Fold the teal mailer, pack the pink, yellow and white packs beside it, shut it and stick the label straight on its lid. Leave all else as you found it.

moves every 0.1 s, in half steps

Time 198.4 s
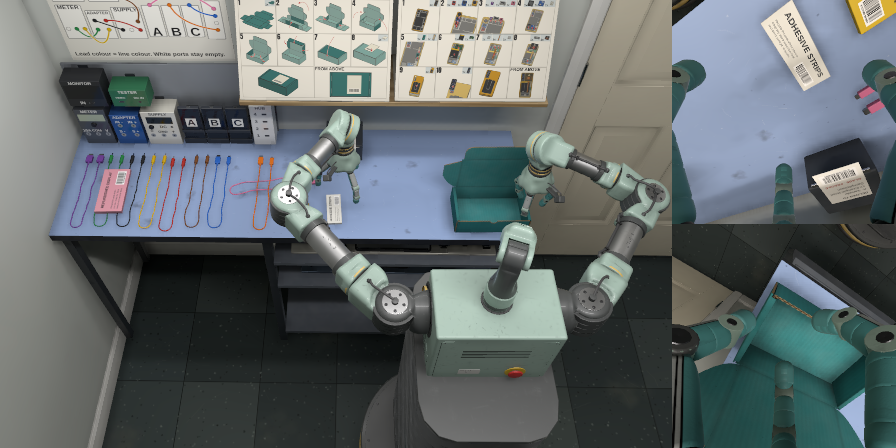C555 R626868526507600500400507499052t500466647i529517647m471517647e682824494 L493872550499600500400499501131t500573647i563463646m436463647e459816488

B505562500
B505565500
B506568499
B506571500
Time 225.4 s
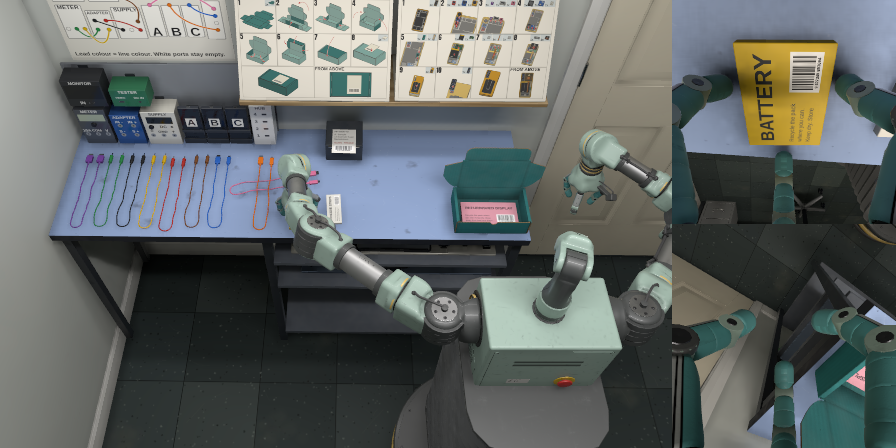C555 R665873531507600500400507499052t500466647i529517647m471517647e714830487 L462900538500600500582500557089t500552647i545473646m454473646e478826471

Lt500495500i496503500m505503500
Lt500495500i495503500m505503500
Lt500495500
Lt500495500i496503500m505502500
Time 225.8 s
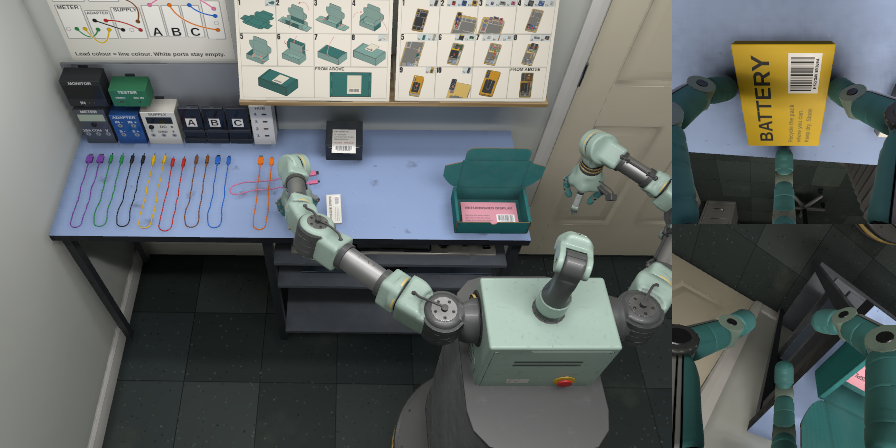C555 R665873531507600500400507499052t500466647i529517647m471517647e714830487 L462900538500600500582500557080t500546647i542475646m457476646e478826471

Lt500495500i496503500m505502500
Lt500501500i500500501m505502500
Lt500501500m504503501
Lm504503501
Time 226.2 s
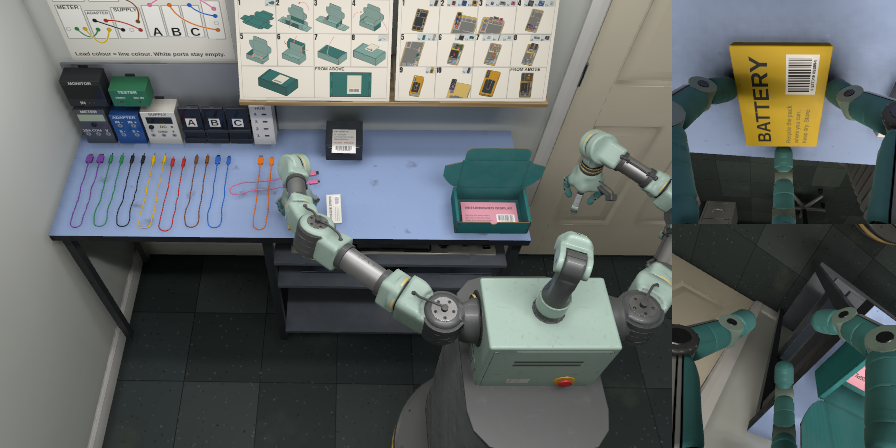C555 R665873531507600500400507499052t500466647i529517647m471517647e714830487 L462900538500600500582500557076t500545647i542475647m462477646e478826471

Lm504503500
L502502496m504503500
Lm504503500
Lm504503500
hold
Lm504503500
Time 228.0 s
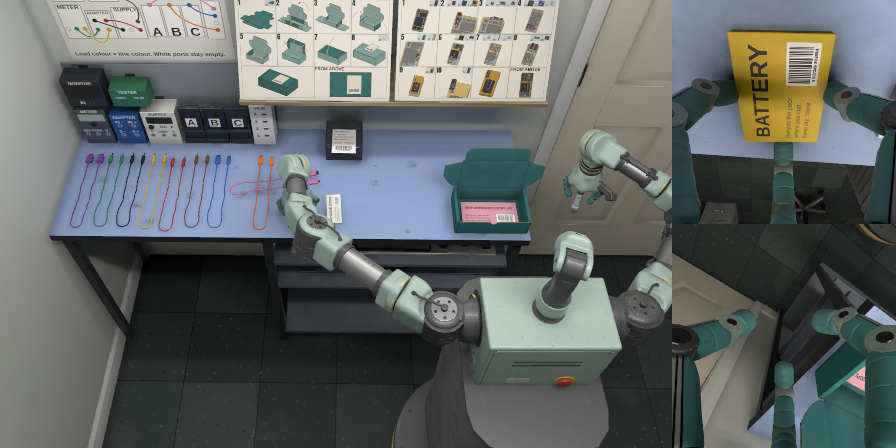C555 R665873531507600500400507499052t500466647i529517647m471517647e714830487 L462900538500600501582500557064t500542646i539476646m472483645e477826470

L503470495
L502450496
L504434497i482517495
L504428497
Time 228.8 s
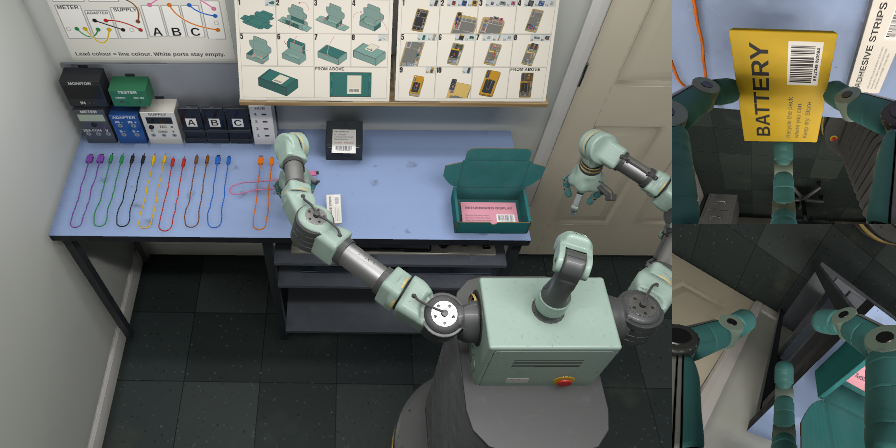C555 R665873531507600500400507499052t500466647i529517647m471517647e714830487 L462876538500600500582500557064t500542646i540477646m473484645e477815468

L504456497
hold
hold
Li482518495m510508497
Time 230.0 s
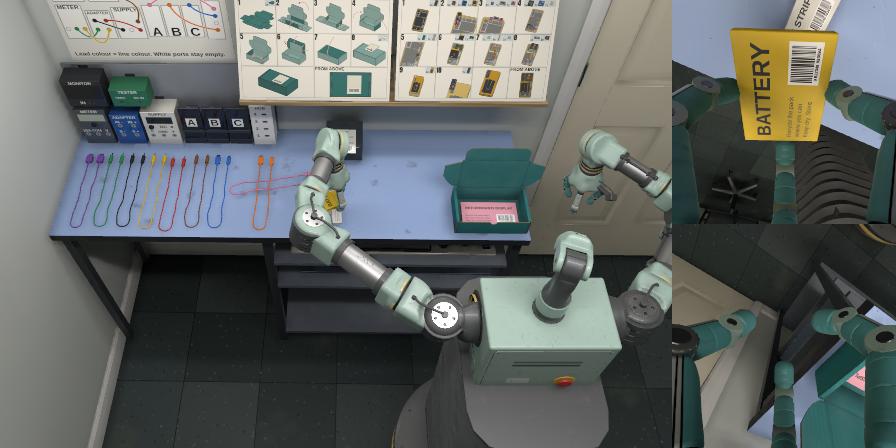C555 R665873531507600500400507499052t500466647i529517647m471517647e714830487 L491874536500600500553500585066t500543646i540477646m470484646e476812466

L626498493501448498500i494508499m499500500
L625498495500448500500t500493499
L625498495500448500500i493507499m505501499
L624498494498446499500
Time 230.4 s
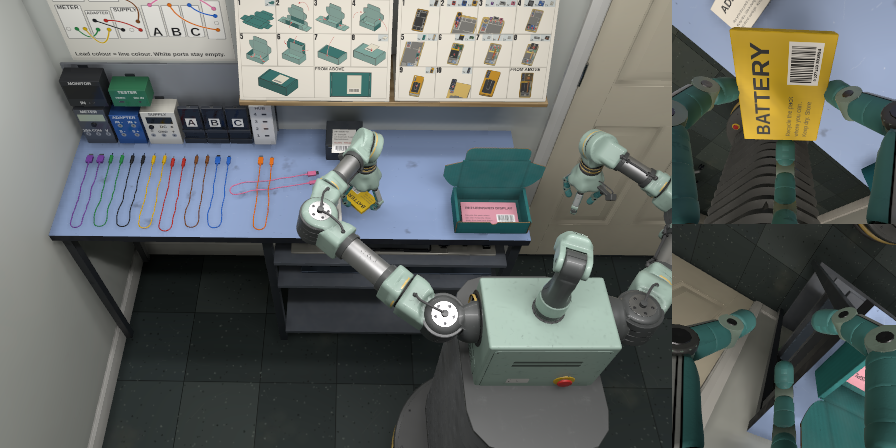C555 R665873531507600500400507499052t500466647i529517647m471517647e714830487 L511874536500600500527500596066t500543646i540477646m470484646e480812472

L622498493501446498500i494507499m501499500
L621498495501448498500
L621498495501448498500e555500554
L620500496498448499500
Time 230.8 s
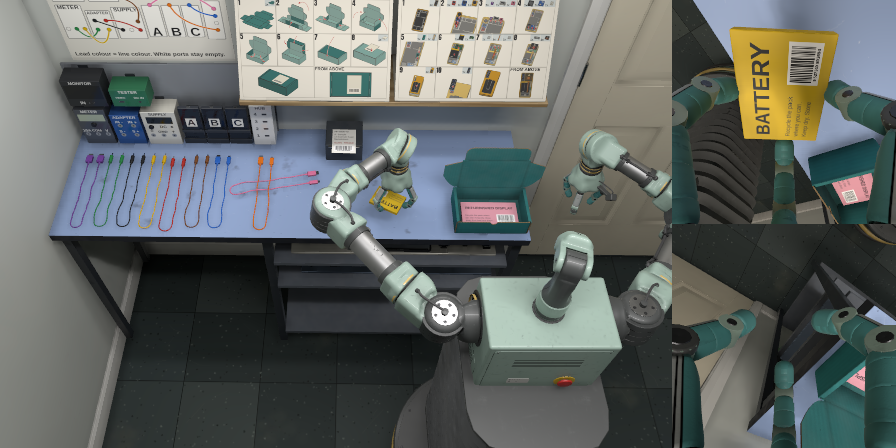C555 R665873531507600500400507499052t500466647i529517647m471517647e714830487 L536875535500600500490500600066t500543646i541477647m471483646e488813480

L620498496500448500500
L620500496500448500500i493507499m500501500
L618500495500448500500
L619498498501458498500
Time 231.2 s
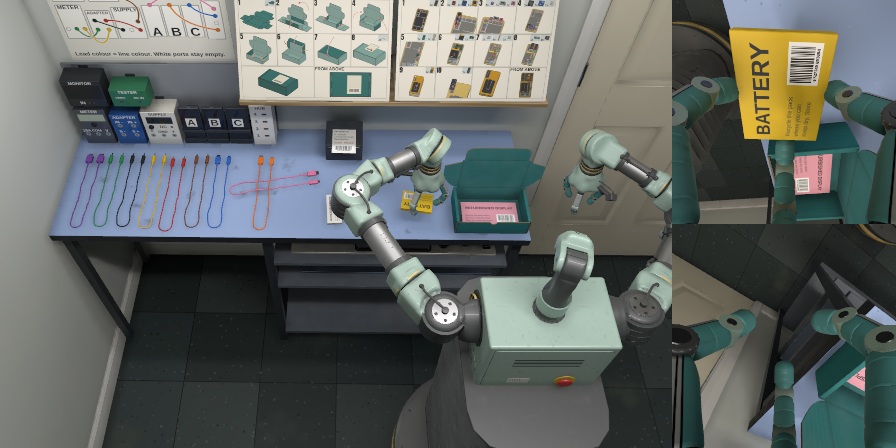C555 R665873531507600500400507499052t500466647i529517647m471517647e714830487 L557875535500600500459500591066t500543646i540477647m470484646e500813490

L620498501501474498500
L623496503
L623496503
L622496505
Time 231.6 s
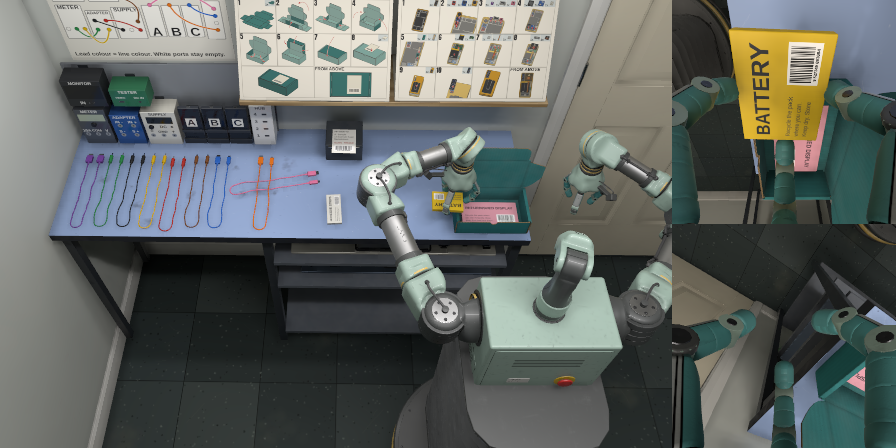C555 R665873531507600500400507499052t500466647i529517647m471517647e714830487 L579875535500600500452500588066t500543646i540477647m470484646e516814499

L622498505
L622500506
L619504507
L607514512m500501499
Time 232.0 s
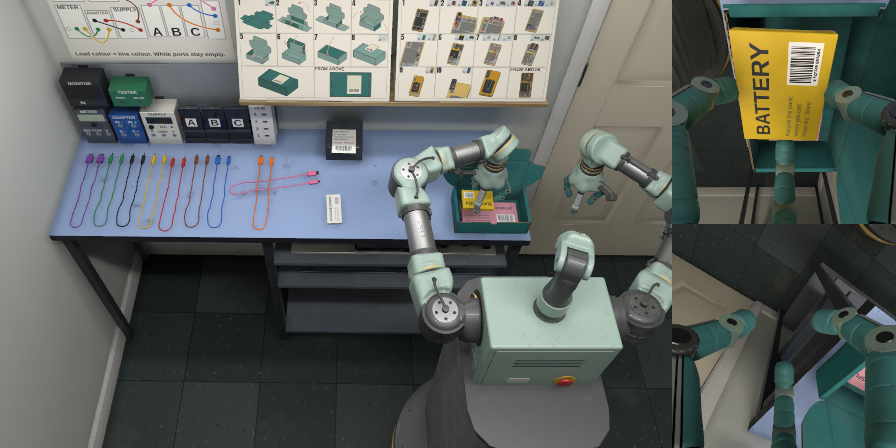C555 R666873531507600500400507499052t500466647i529517647m471517647e714830487 L602876537500600500452500588066t500543646i540477647m470484646e536815504

L591530517
L566548517
L535560510m500501500
L512564504
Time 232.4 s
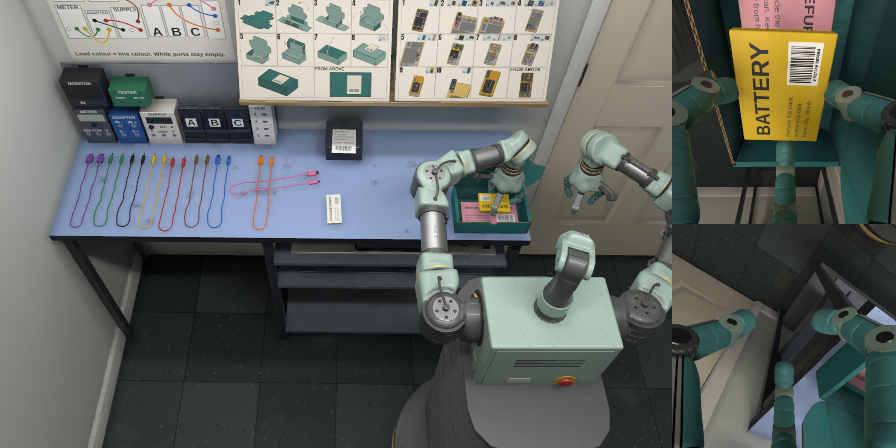C555 R666873531507600500400507499052t500466647i529517647m471517647e714830487 L613885540500600500452500588067t500543646i540477647m470484645e551820506

L500562500
L496554498i493507499m504500500
L497544496
L499528497i493508499m501499500
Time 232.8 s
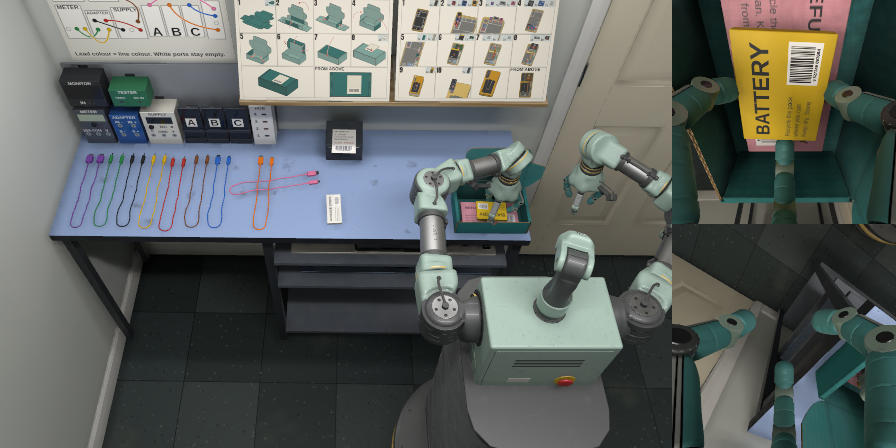C555 R666873531507600500400507498052t500466647i529517647m471517647e714830487 L613895540500600500452500588066t500543646i540477647m471484646e551827506

L499514497
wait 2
Lt500495499i495506499m500501500
Lt500498500i498502500
Lt500501500i501500500m499500500
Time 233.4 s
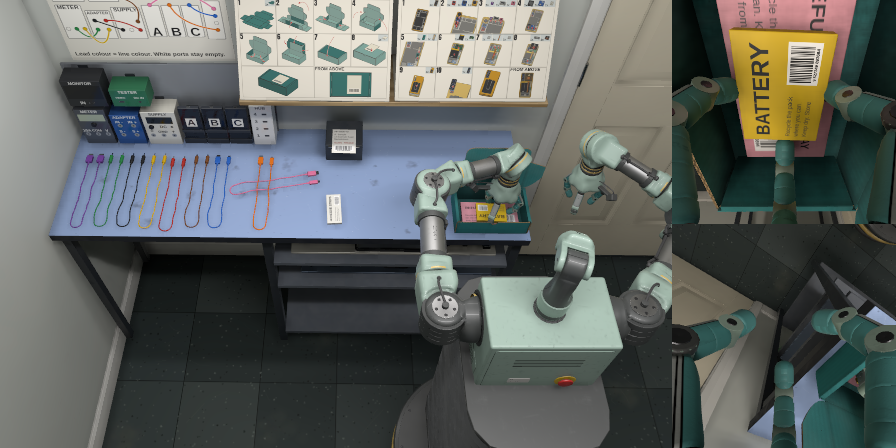C555 R666873531507600500400507499052t500466647i529517647m471517647e714830487 L613896540500600500452500588067t500543646i541477647m470484646e551828506

Lt500502500i502499500m498498500
L497498496500500500500t500503500i503498500m497497500
Lt500504500i504498500m496497500
Lt500509500i509495500m487492501
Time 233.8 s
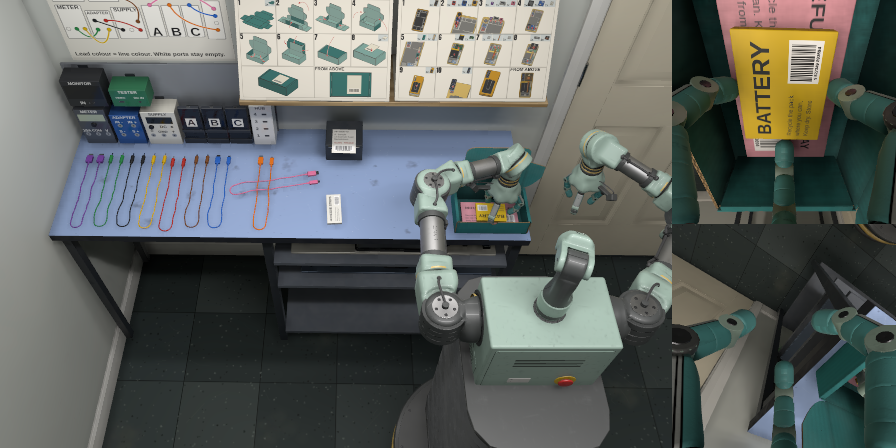C555 R666873531507600500400507499052t500466647i529517647m471517647e714830487 L613896540500600500452500588072t500546647i541476647m467482646e551828506

Lt500510500i511493500
Lt500509499i511493499
Li510493499m496497500
Li509493498m496498500
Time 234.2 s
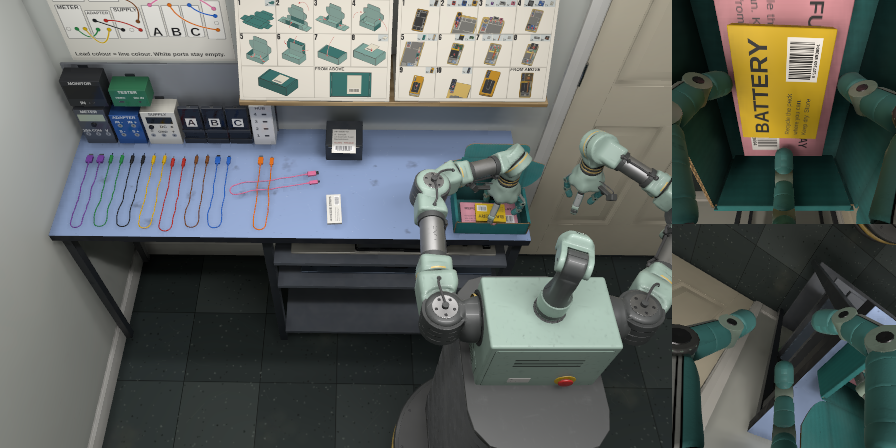C555 R666873531507600500400507499052t500466647i529517647m471517647e714830487 L613896540501600500452500588090t500555646i548474647m457475647e551828506

Lm496498500
Lt500498500i500498499m499500500
Lt500493500i493502500m506504500
Lt500491500i489505500m509506499
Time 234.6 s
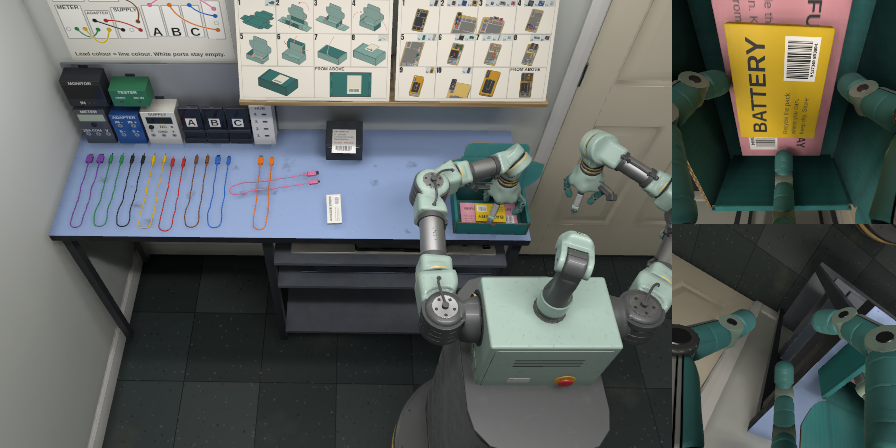C555 R666873531507600500400507498052t500466647i529517647m471517647e714830487 L613896540501600500452500588089t500553646i547474646m456475646e551828506

Lt500492500i490504500
L498496499t500495500m507504500
L498488499t500499500i498501500m503501500
L498478499t500507500i506497500m490494501
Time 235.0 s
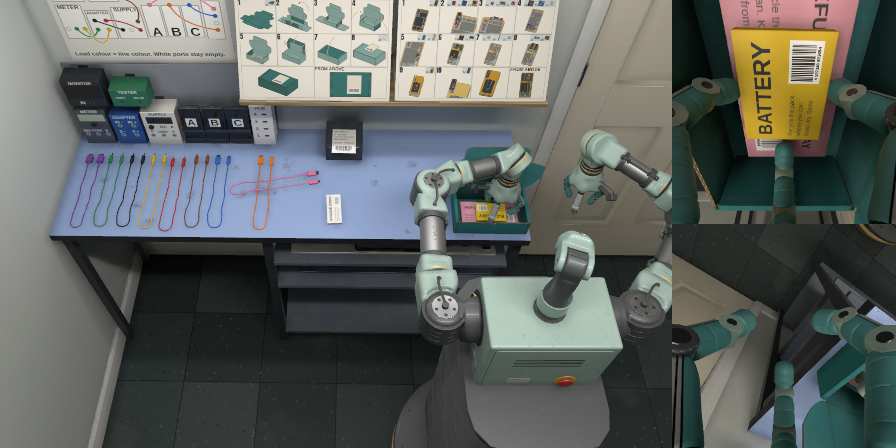C555 R666873531507600500400507499052t500466647i529517647m471517647e714830487 L613896540500600500452500588072t500546646i540477647m465480646e551828506

L499470497t500508500i507497500
L497464496t500507500
L497442496t500504500m497498500
L497414496t500501500
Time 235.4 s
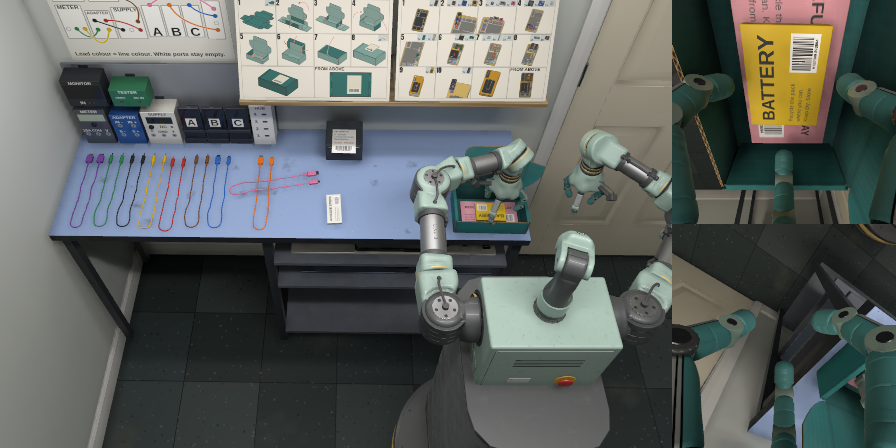C555 R666873531507600500400507499052t500466647i529517647m471517647e714830487 L613890540500600500452500588090t500554646i546474647m455474647e551824506

L498396492t500498500i500499500
L497398485i499500500
L497430485
hold
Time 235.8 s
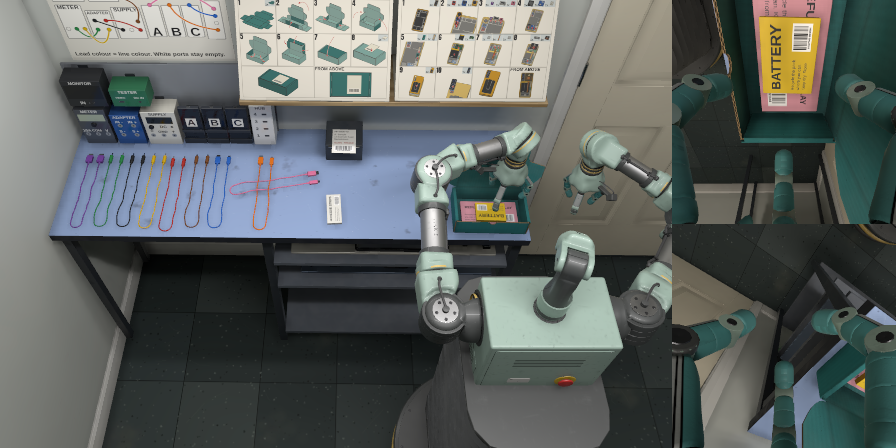C555 R666873531507600500400507499052t500466647i529517647m471517647e714830487 L613873539500600500452500588089t500553646i546474647m455474647e550813505

hold
L498498499
hold
L495496497t500496500i496502500m503502500
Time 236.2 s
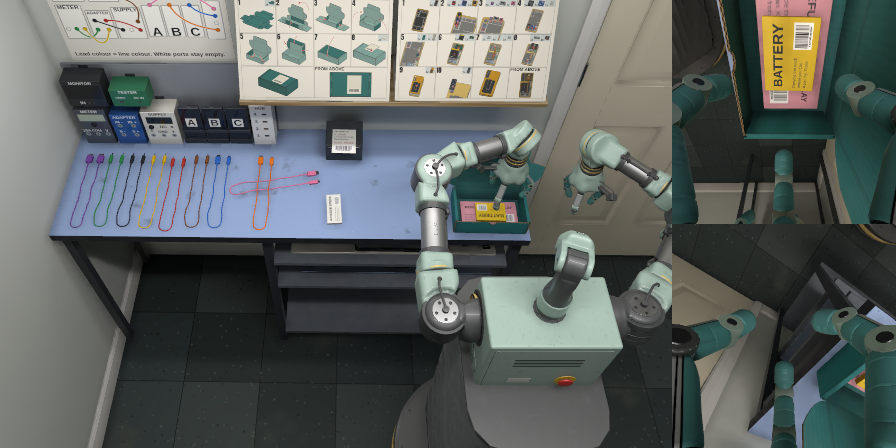C555 R666873531507600500400507499052t500466647i529517647m471517647e714830487 L613872538500600500452500588089t500553646i545474647m455474647e550812505

L474498489t500495500i496503500m504503500
L450500480t500495500i496503500
L432502475t500495500i496503500m504502500
L425502475500496500500t500498500i498501500
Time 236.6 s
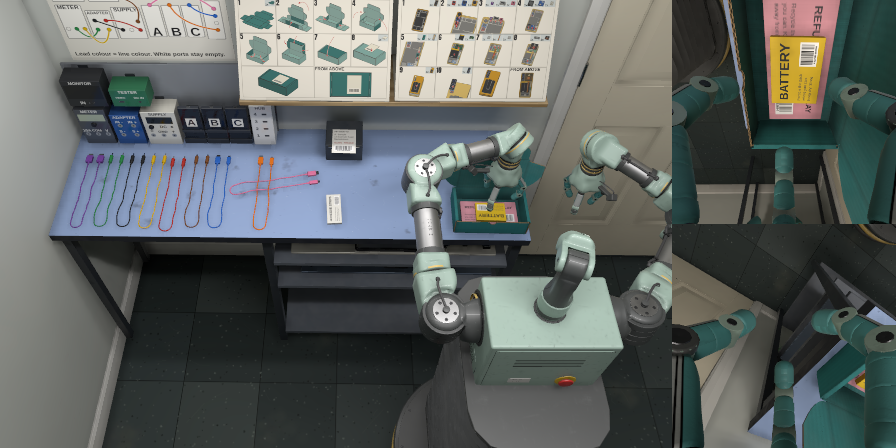C555 R666873531507600500400507499052t500466647i529517647m471517647e714830487 L606872536500600500452500588078t500547646i541477647m459477647e542812505

L411500488500480500500t500495499i493504499m507504499e417516489
L395500500500460500500t500499500i498501500m502501500e415514486
L383500510498444499500t500495500i494503499m506503499e408516480
L378498512497440501500t500500501i501499500m499499500
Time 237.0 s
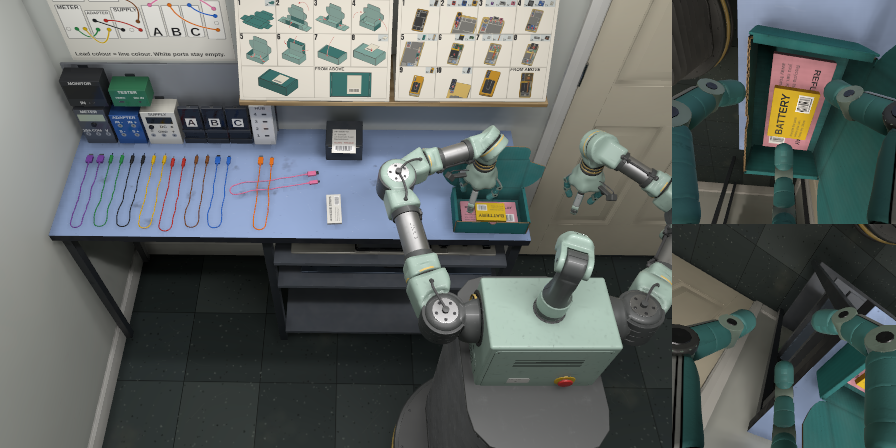C555 R666873531507600500400507499052t500466647i529517647m471517647e714830487 L589873536500600501436500577069t500543646i537479646m464479646e526814502

L378496512500440500500m498499500
L380498513500440500500t500502500
L380498513500440500500
L379498514499440502500
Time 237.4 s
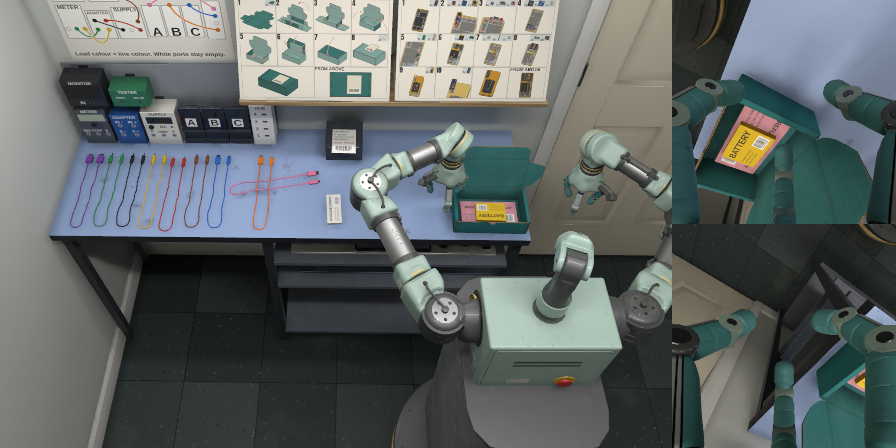C555 R665873531507600500400507499052t500466647i529517647m471517647e714830487 L567873538501600500412501547071t500544647i538478646m462478646e510816496

L379498514499440502500
L379498514500440500500
L379498514500440500500
L377500513500444500500
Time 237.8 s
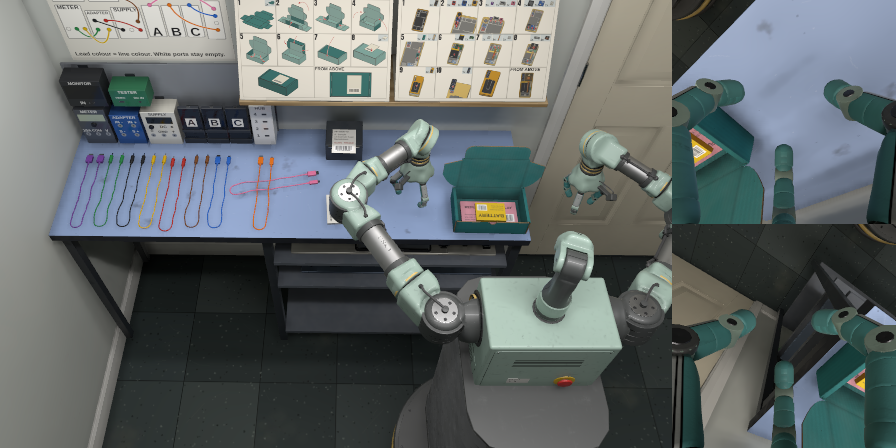C555 R665873531507600500400507499052t500466647i529517647m471517647e714830487 L545873541501600500401501511071t500544646i538478646m462478646e497817489

L379508514499462502500
L379518514
L381524513
L381526513
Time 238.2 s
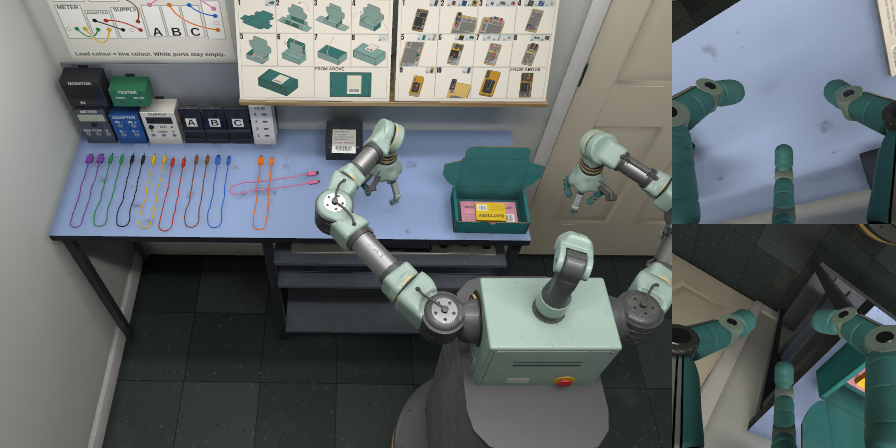C555 R665873531507600500400507499052t500466647i529517647m471517647e714830487 L523876544500600500400500494071t500544646i538478646m462478646e489819482

L382524512
L381524513
L383524514502500501500
L389522513
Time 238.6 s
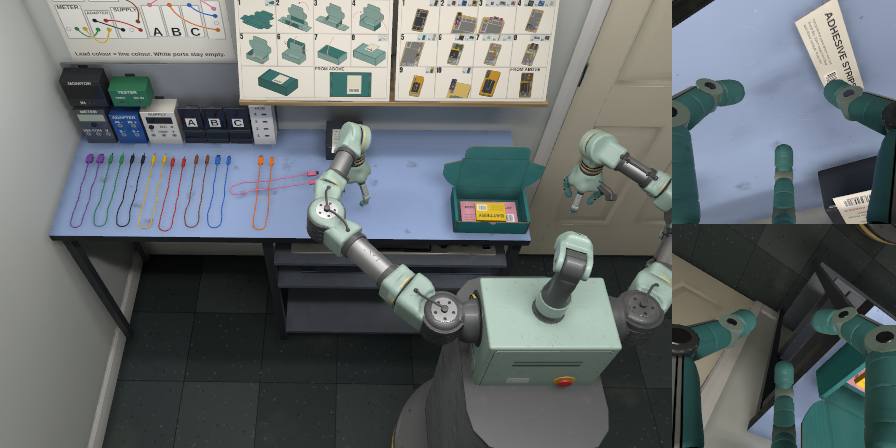C555 R665873531507600500400507499052t500466647i529517647m471517647e714830487 L501881547501600499400501494071t500544646i538478646m462478646e485821478

L426514508
L463506501
hold
L502496496
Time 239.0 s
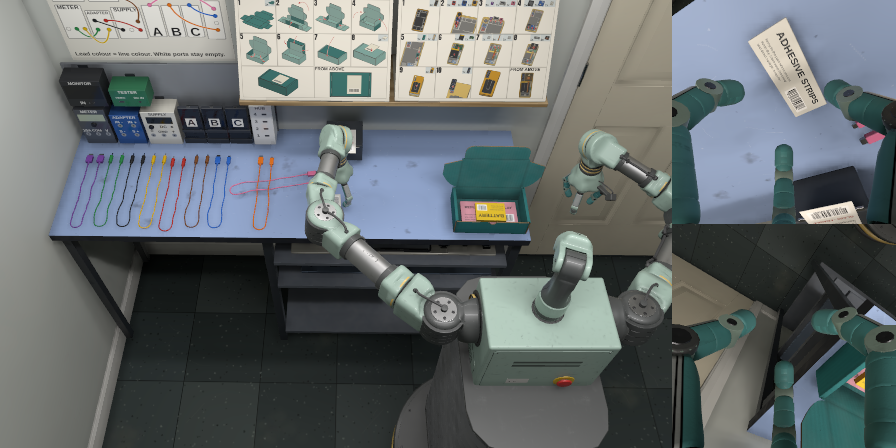C555 R665873531507600500400507499052t500466647i529517647m471517647e714830487 L491883548501600500400501494071t500544646i538478646m462478646e484822478

hold
L504502497t500503500i503498500m498499500
L502534496500502500500
L500566496500504500500t500502500
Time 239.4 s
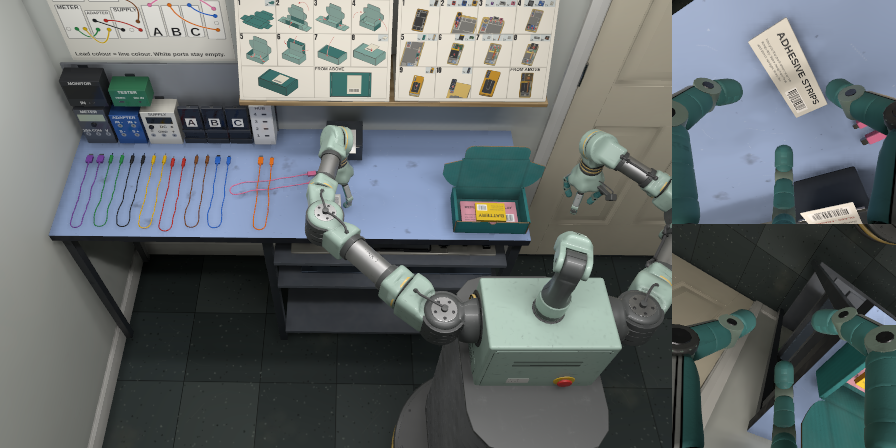C555 R665873531507600500400507499052t500466647i529517647m471517647e714830487 L491884548500600500400500495074t500545646i539477646m461478646e484823478

L500578496
L500566496
L502548496
L502534496
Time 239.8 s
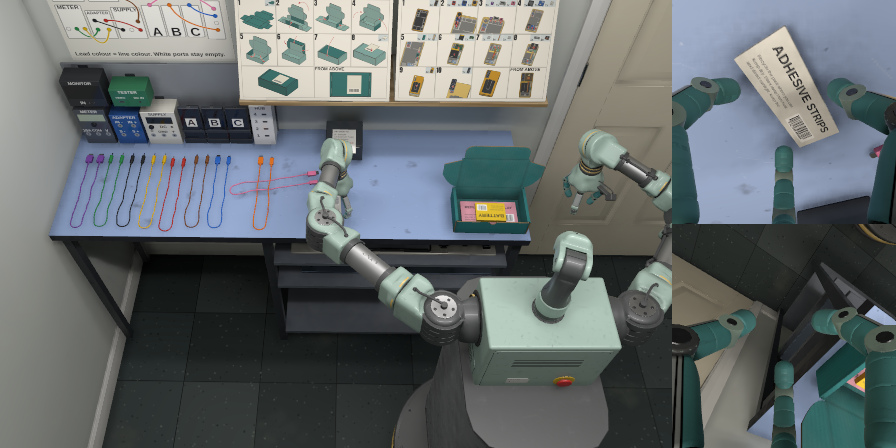C555 R665873531507600500400507499052t500466647i529517647m471517647e714830487 L491898548500600500400500496076t500546646i540477646m461477646e484830478

L502518496
hold
L501500498
hold
Li500500501m499499501
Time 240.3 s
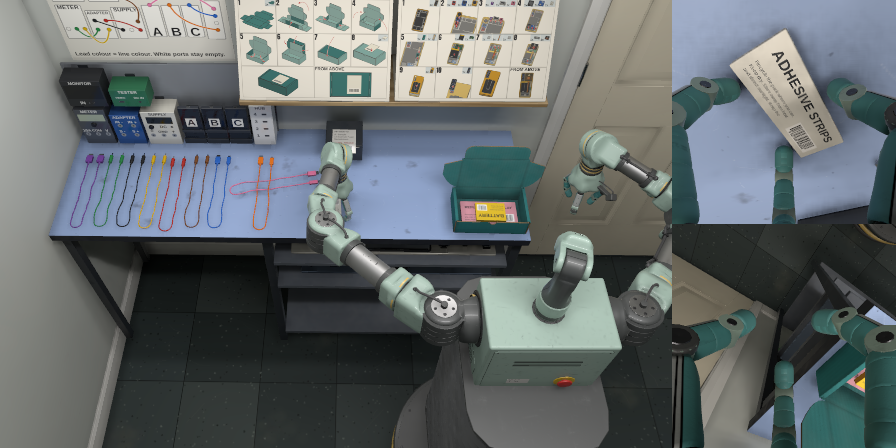C555 R665873531507600500400507499052t500466647i529517647m471517647e714830487 L491900548500600500400500496076t500546646i541477646m461477646e484831478

Lt500496500i496502501m503502501
Lt500495500m504502500
Lt500495500i496502500m504502500
Lt500495500i495502500m505502500
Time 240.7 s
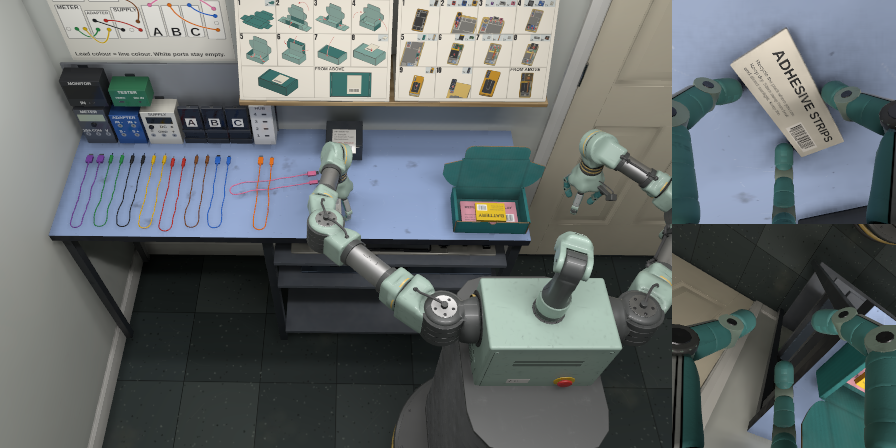C555 R665873531507600500400507499052t500466647i529517647m471517647e714830487 L491900548501600500400501496070t500542646i539477647m464479646e484831478

Lt500495500m504502500
Lt500495500i496503500m504502500
Lt500495500i496503500m504503500
Lt500501500i496503500m500501500
Lt500501500i495503500m499500500
hold
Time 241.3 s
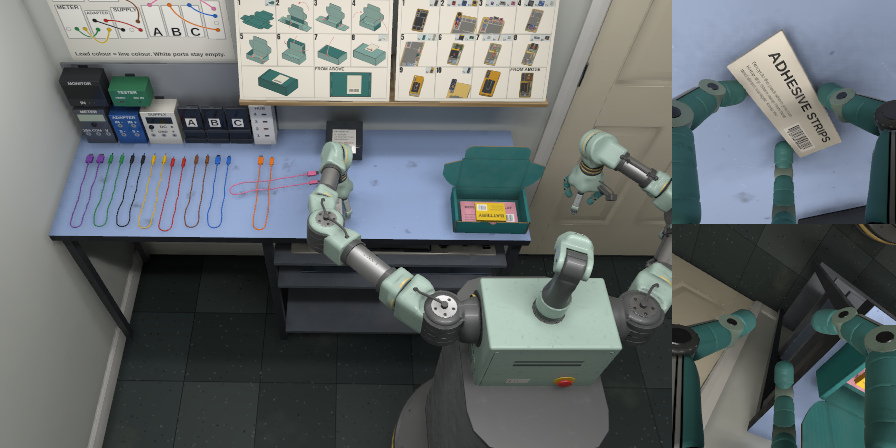C555 R665873531507600500400507499052t500466647i529517647m471517647e714830487 L491900548501600500400501496064t500539647i536479647m465480647e484831478

Li495503500
hold
Li495503500
hold
hold
Li495503500
hold
hold
Li495503500
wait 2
Li494504499
hold
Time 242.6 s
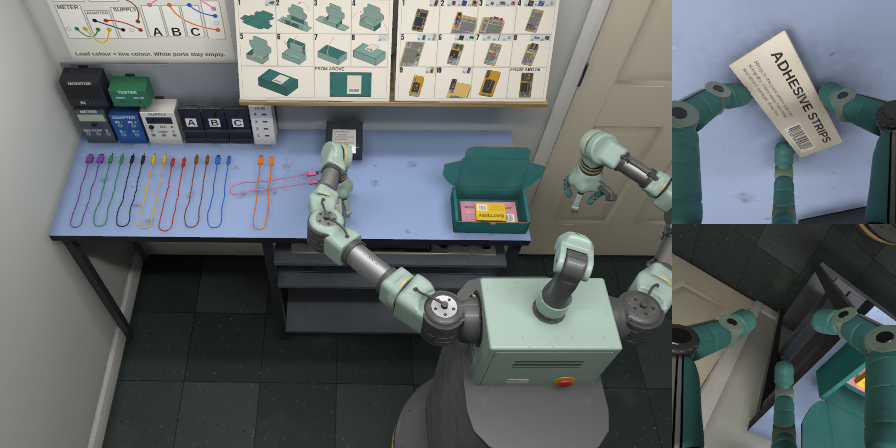C555 R665873531507600500400507499052t500466647i529517647m471517647e714830487 L491900548501600499400501496062t500539647i532481647m465480647e484831478

Lt500496499i496503498m503502499
Lt500489497i490507496m511507497
Lt500483495i483511493m519512494
Lt500481495i482512494m519512494
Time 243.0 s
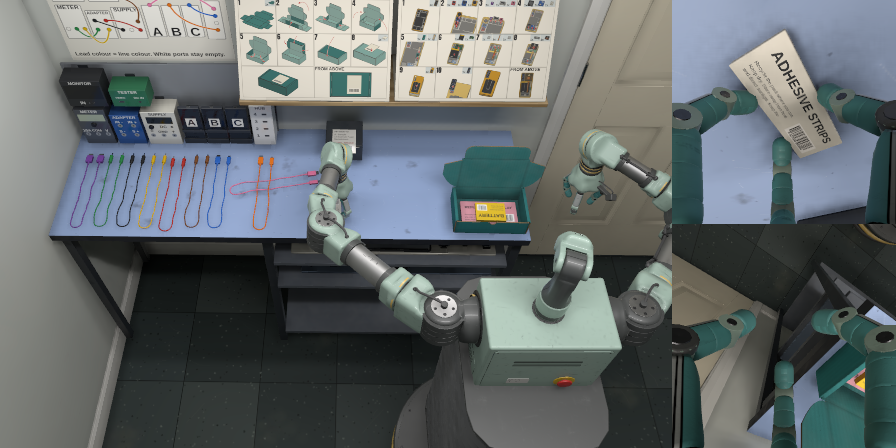C555 R665873531507600500400507498052t500466647i529517647m471517647e714830487 L491900548500600500400500496049t500538646i523483644m475482644e484831478

Lt500481495i483513493m516511494
hold
L502500496i491511496m507510497
Li494511497m504510498
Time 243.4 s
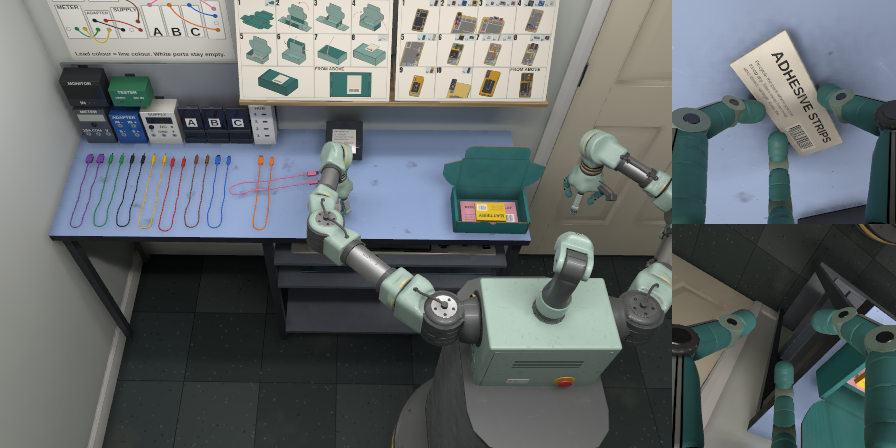C555 R665873531507600500400507499052t500466647i529517647m471517647e714830487 L491900548500600500400500496041t500538646i516484643m482483643e484831478

hold
L502500496
L501488498i495512496
L501474498
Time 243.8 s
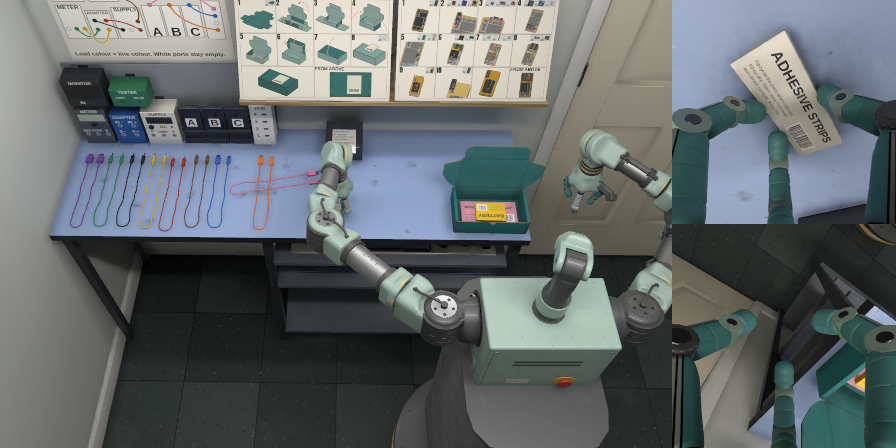C555 R665873531507600500400507499052t500466647i529517647m471517647e714830487 L491899548500600500400500496040t500537646i516484643m483484643e484831478

L501452498i496513496m503511497
L502436496i494511495m505509496
L502428496
L502424496
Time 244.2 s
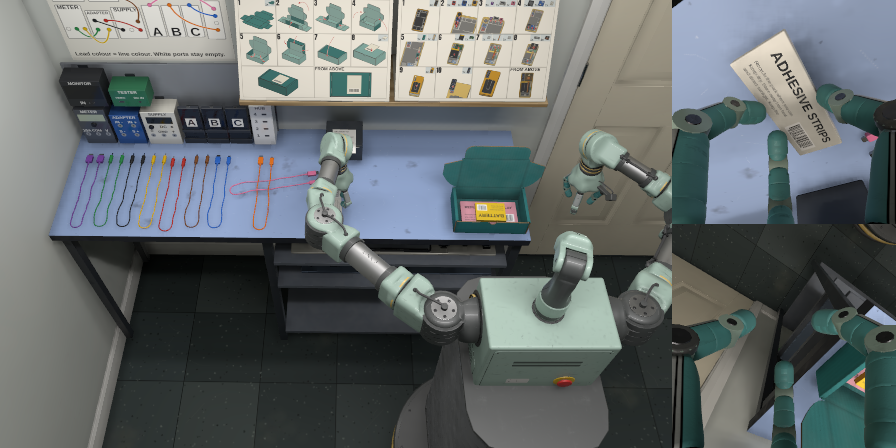C555 R665873531507600500400507499052t500466647i529517647m471517647e714830487 L491889548500600500400500496040t500537646i515483643m483483643e484826477

L501408498
L501396498
L501420498
L502458496
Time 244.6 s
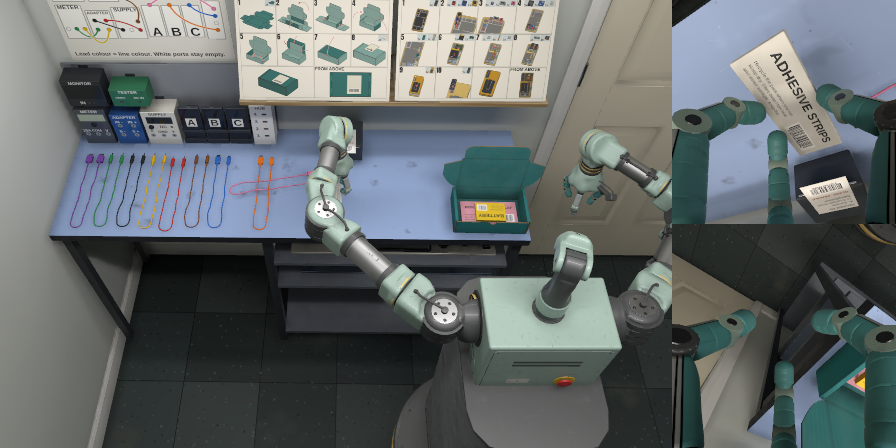C555 R665873531507600500400507499052t500466647i529517647m471517647e714830487 L491874548500600500400500496040t500537646i515483643m483483643e484817477

hold
hold
hold
hold
L545498488500532500500t500483495i496510496m503509497
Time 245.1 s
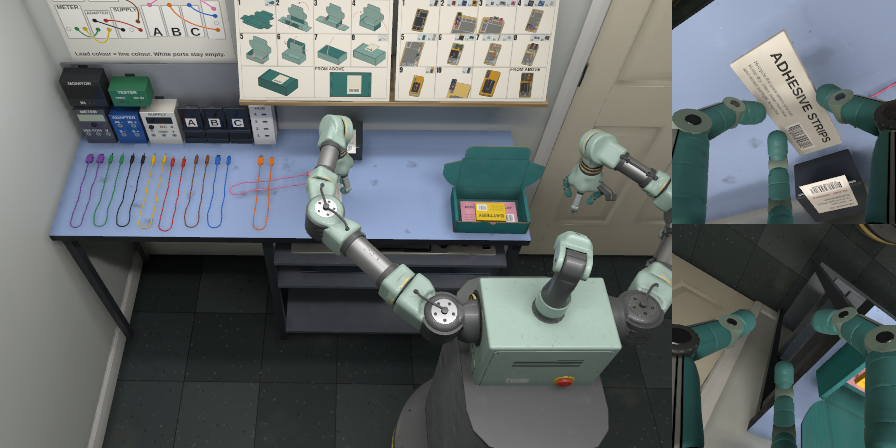C555 R665873531507600500400507499052t500466647i529517647m471517647e714830487 L491873548500600500400500496040t500537646i515483643m483483643e484817477

L587498478500562500500t500486496i499509498m500507498
L618498470500584500500t500488497i501508499m498506499
L621498470500588500500t500489497i503507499m497505500
L621500470500588500500t500490498i504506500m496504501
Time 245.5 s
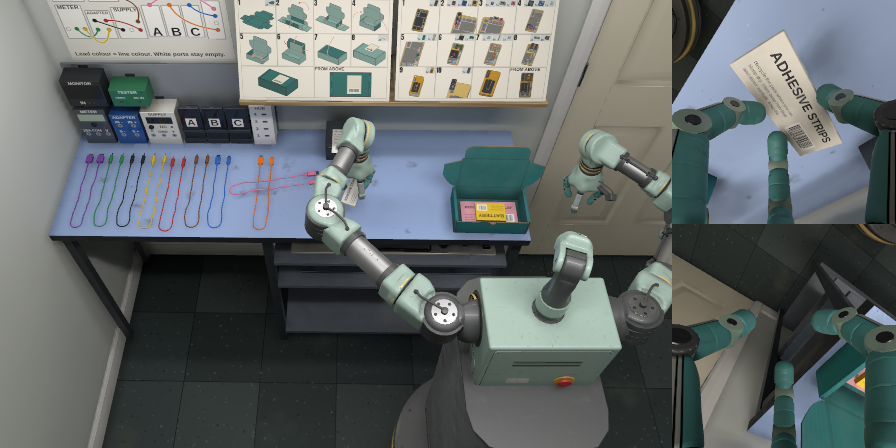C555 R665873531507600500400507499052t500466647i529517647m471517647e714830487 L508874544500600500408500539041t500537646i515483643m482483643e484816477

L620502471500588500500m495504501
L619502473501588498500t500491498i503506500
L617500472499588497500t500492498i502505500
L616500474500588500500m499504500
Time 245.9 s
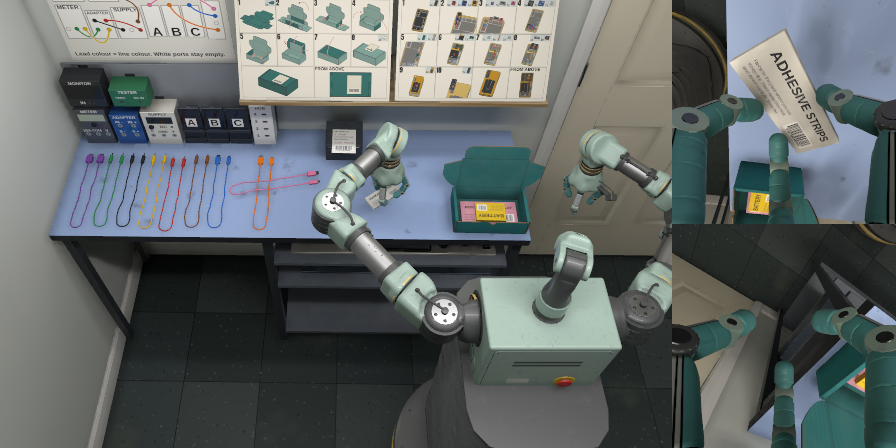C555 R665873531507600500400507499052t500466647i529517647m471517647e714830487 L530874540500600500443500582044t500537646i518483644m479482644e489815482

L614500473500588500500t500493499
L615500476500588500500i501504500
L614500477499582497500
L614498486500556500500
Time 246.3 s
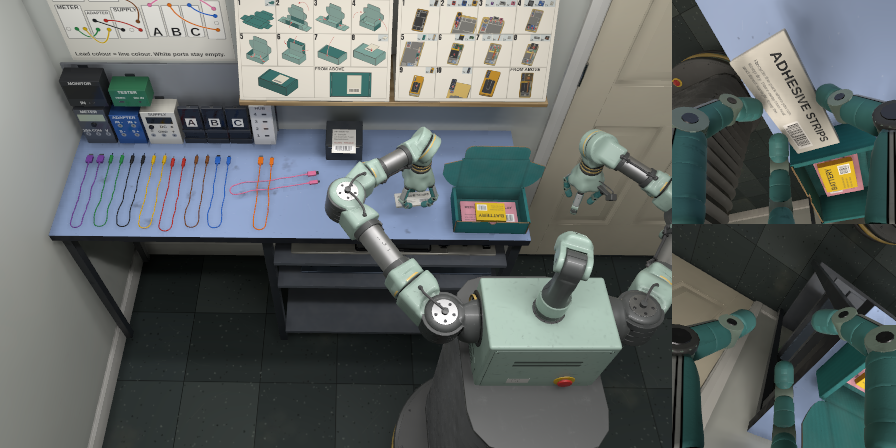C555 R665873531507600500400507499052t500466647i529517647m471517647e714830487 L551875535500600500494500600044t500537647i519483644m478482645e498813489

L615498494500528500500
L618498500
L618498500t500494498i500503499m500503499
L618498500
